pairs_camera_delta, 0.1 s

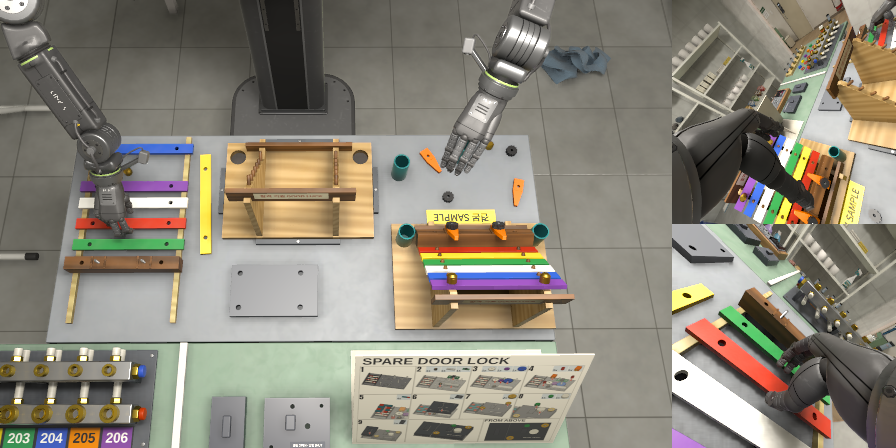R -465 -9 1281, -1 37 93, 0 93 -37, 34, tips 13 16 105, 20 63 105, 5 63 106, -8 33 56, -18 33 50. L 222 -141 1020, -1 43 90, 56 -75 36, 81, tips 13 10 103, 18 -89 104, 3 -90 105, -11 -90 102, -24 -88 86. Base. Camera 1246, 0 -34 -94

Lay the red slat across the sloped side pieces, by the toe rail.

R: position x=+0 y=+6 z=+14 rotation rx=-0.1 ry=+0.0 rz=+0.0 grip=+1 thumb thumb_x=+0 thumb_y=+0 thumb_z=+0 index index_x=+0 index_y=+0 index_z=+0 middle middle_x=-1 middle_y=+0 middle_z=+0 little little_x=+0 little_y=+0 little_z=+0 | L: position x=+0 y=+0 z=+0 | base forward=+0 left=+0 turn_left=+0.0
